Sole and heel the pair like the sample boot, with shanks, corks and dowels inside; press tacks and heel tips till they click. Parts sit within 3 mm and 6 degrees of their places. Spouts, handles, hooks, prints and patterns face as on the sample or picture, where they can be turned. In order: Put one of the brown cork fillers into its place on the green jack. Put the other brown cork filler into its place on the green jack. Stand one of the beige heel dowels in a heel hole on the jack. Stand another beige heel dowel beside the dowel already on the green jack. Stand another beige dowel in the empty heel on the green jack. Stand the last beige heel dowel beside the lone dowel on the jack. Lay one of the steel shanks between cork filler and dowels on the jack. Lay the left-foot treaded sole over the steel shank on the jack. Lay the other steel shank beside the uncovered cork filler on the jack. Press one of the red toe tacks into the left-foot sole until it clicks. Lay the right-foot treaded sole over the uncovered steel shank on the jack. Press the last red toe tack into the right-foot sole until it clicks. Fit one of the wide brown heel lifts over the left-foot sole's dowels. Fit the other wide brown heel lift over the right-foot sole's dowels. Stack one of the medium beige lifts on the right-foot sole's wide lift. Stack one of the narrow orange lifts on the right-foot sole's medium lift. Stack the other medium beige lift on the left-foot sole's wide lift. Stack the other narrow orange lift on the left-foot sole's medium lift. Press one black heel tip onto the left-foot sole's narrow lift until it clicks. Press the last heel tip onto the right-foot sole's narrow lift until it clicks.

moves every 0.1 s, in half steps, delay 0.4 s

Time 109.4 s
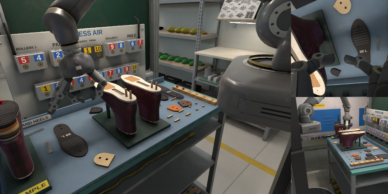C525 R443576406514599503407514465020t500477657i530624658m500521660r470624657e514445402

R470572526503500496500
R484552517502500498500
R492532509
R497514504
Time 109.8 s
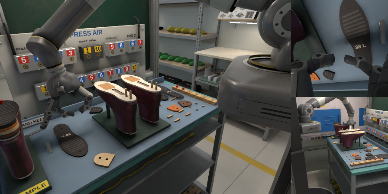C525 R429594413522597505406522472020t500477657i530623658m500521660r470624657e497469401

hold
hold
hold
R498510500
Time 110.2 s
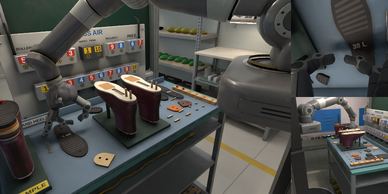C525 R425605416524597507407524473020t500477657i530623659m500521660r470624657e492484400

R494520501
R496520501
R500516500
R506508493500498500500
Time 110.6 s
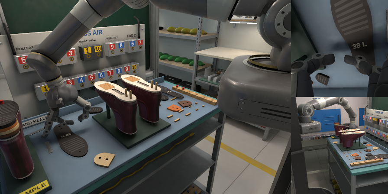C525 R425605416523597507407524473020t500477657i530623659m500521660r470624657e492484400

R511502484i500502498e505488505
R517500477
R519500475i500502498
R520500471
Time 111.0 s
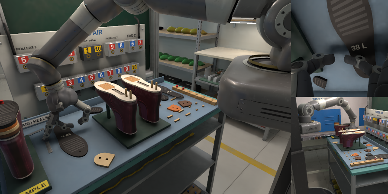C525 R425609416523597507407524472020t500477657i530623658m500521660r470624657e491488400

R523500470i500503497
R525502468
R523500470i500503496
R522500472
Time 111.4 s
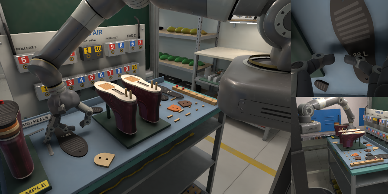C525 R428609411523597507407524472020t500477657i530623659m500521660r470624657e492484400

R520500473i500503496
R517500477i500504495
R514500480i500505494
R508500489i500505494
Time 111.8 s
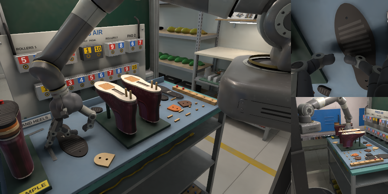C525 R433609404523597507407524472020t500477657i530623658m500521660r470624657e493478399

Ri500505494
Ri500505493
Ri500505493
R502500498i500506492
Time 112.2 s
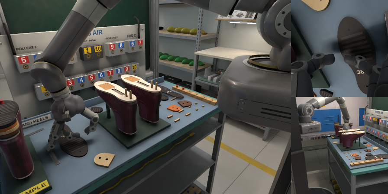C525 R437609399523597507407524472020t500477657i530623659m500521660r470624657e494475398

R508500491i500507491
R513500484i500507490
R521500478i500504495
R524500474i500500499
R526500473i500499501
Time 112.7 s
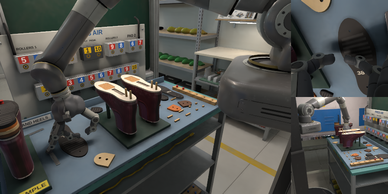C525 R437609399523597507407524472020t500477657i530624657m500521660r470624657e494474398

R529500469i500497503
R531500468i500497502
R531500468i500498501
R531500468i500501498
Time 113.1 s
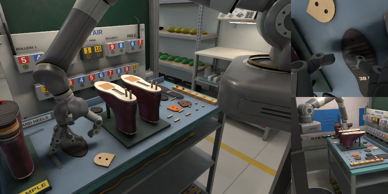C525 R442609394523597507407524472020t500477657i530624658m500521660r470625657e494471396

R529500469i500503496
R526502471i500504496
R524500472i500501500e503490495
R521498476i500499501e503492496
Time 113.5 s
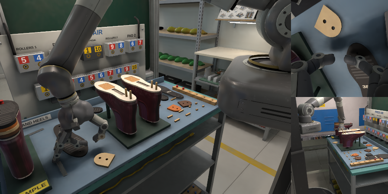C525 R449609387522597507407523472020t500477657i530622659m500521660r470625657e496466394

R518500483i500502499
R510500490i500498502
Ri500498502
Ri500498502
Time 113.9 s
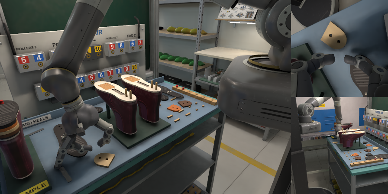C525 R454609380523597507407524472020t500477657i530626656m500521660r470625657e496463392

hold
Ri500498502
R500498502
R497494504
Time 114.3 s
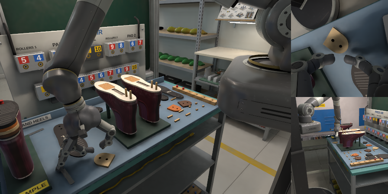C525 R456609378523597507407524472020t500477657i530625656m500521660r470625657e497462391

R498486502
R500476498500496500500i500499500
R500474490499482504500i500501499
R501478478496466507500t500495500m500504500
R497484465496450509500
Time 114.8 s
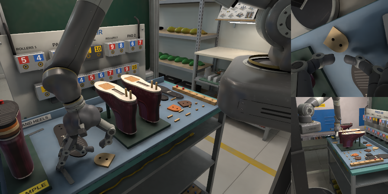C525 R456608379523597507407524472020t500477657i530624658m500521660r470625657e497462391

R490492457494438509500m500504500
R474500448492434509500
R459508441490436510500
R449516439488440510500
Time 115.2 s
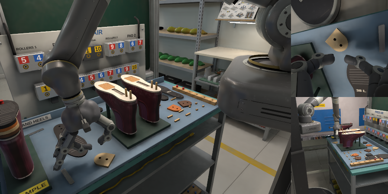C525 R455603376517598509413520454024t500476657i530625657m500522660r470625657e499457390

R447518442488446508500
R454520454489458506500
R468522469489472504500
R481522484493484503500
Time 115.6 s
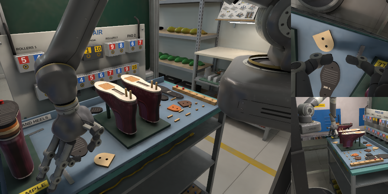C525 R448603363506600508445510417029t500473657i530625657m500525660r470625657e499456387

R493520494497494504500
R500512498
hold
hold
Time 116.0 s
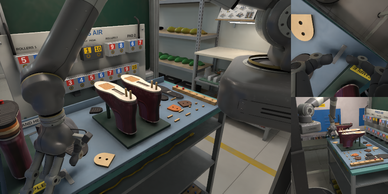C525 R439608354501600501472501404029t500473657i530625657m500525660r470625657e495464388

R500500500
R500502500
R500512500498502500500
R498520502498504500500
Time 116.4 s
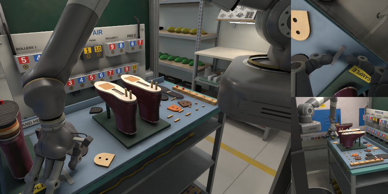C525 R439610354500600500473500404029t500473657i530625657m500525660r470625657e494466388

R498522502500504500500e493520505
R500518500
R500510500
R500506500
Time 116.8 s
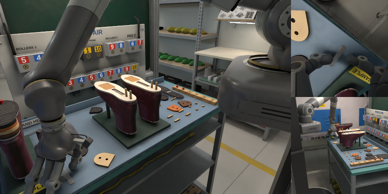C525 R439612354500600500472500404029t500473657i530625657m500525660r470625657e493467388

hold
hold
Rt500505501m500496501
Rt500506501
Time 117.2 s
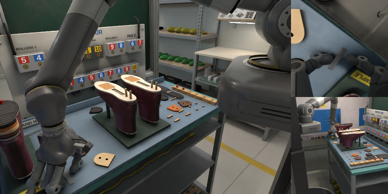C525 R439615354500600500471500404029t500473657i530625657m500525660r470625657e492470388

Rm500495500
Rt500504500m500495500
Rm500495500
Rt500503500m500495500
R500502498t500503500m500495500
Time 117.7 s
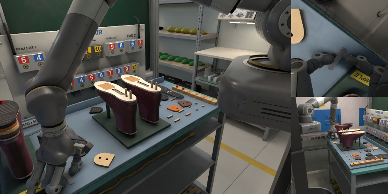C525 R439615354500600500471500404023t500476658i530625657m500523660r470625657e492471388

Rt500504500m500495500
Rt500500499i500499501m500499499
Rt500501498i500496504m500497497r500496504
Rt500504498i500493506m500493497r500493506
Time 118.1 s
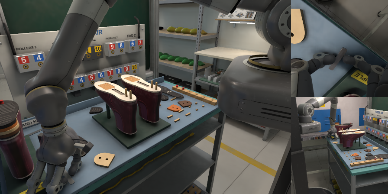C525 R439615354500600500471500404015t500479658i530625657m500517660r470625657e492471388

Ri500493506r500493506
Ri500492506r500492506
Rt500505498i500492506r500492506
Rt500505498i500492506m500495498r500492506
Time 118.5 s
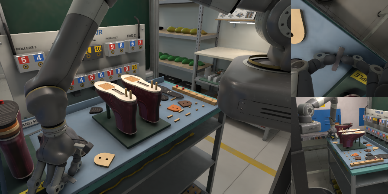C525 R439616354500600500471500404011t500480657i530623659m500514659r470623658e492471388

Ri500492505r500492506
R502500502t500505498i500492505
R502498502i500493504m500494497r500492506
R502496502i500493504
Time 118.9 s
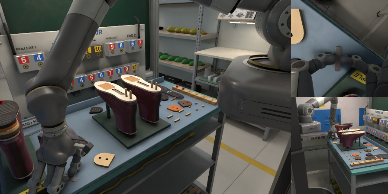C525 R439615353499600499471499404007t500481658i530613666m500512659r470618663e492471388

R502492500i500494503r500492505
R502484502i500495502r500492505
R501476504i500496502r500492505
R504468509500502498500i500496502r500492505
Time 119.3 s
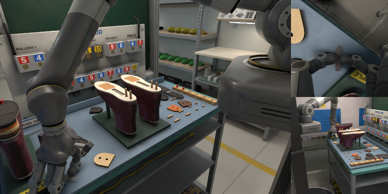C525 R439615354499600499471499404007t500482658i530604672m500512659r470615665e492470389

R507464516500506498500i500496501r500492505
R511456527500508500500
R517448538500510500500
R524436554500514500500
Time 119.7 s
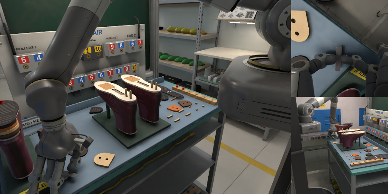C525 R439611354500600500470500404007t500482658i530598675m500512659r470606671e494468389

R529430565500518498500
R532428572500520498500
R534430574500520498500
R536432575500520498500
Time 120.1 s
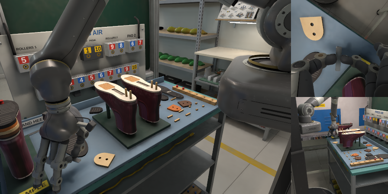C525 R442600361500600500464500407007t500482658i530594676m500512659r470599675e499459393

R534432574500520500500
R535434577500522500500
R537438579500522498500
R538444581498522498500e565466522
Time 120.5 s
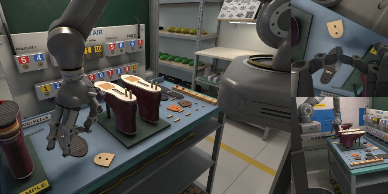C525 R449584378500600500450500413007t500482658i530594676m500512659r470599675e512445400

R542452582498522498500e563470521
R549470581500520498500e554476515
R551488572500518498500
R544506552500514498500
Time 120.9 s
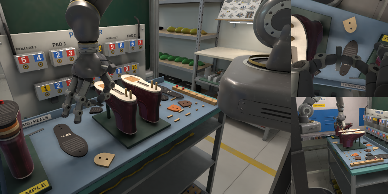C525 R457570395499600500436500423007t500482658i530594676m500512659r470599675e528434404

R536518534500510498500
R521522517
R509522504
R502514500502500500500
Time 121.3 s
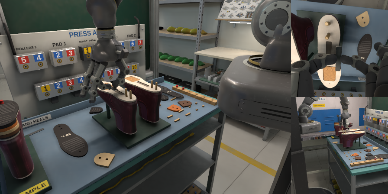C525 R468564412500600499425500433007t500482658i530594676m500512659r470599675e540429408

hold
hold
R500500500
R500504500500498500500
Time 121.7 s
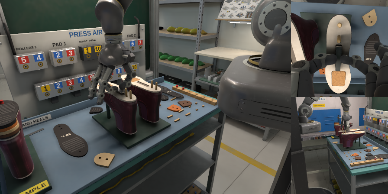C525 R472569415501600500423500436007t500482658i530594676m500512659r470599675e541429410

R500504500
R500504500
R500504500
R500506500
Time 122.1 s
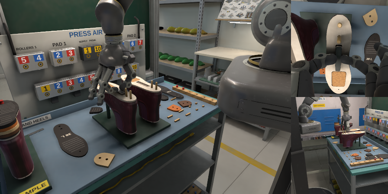C525 R472569415500600500424500436007t500482658i530594676m500512659r470599675e541429410

hold
Rt500504498m500495497r500501499
Rt500501500m500498499r500500499
Rt500499500m500501500r500500501
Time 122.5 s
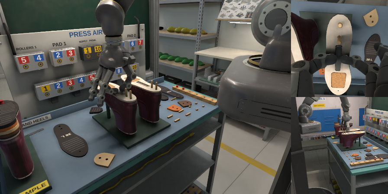C525 R472570415500600500424500435007t500482658i530594676m500512659r470599675e541430411

Rt500497500m500502500
Rt500496500m500504500r500499501
Rt500496500m500504500r500501499
Rt500496500i500504498m500504500r500504498
Rr500507496
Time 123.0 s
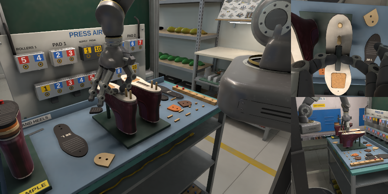C525 R472571415500600500424500435007t500482658i530594676m500512660r470600675e540430411

Rt500498501
Rr500506496
Rr500504498
hold
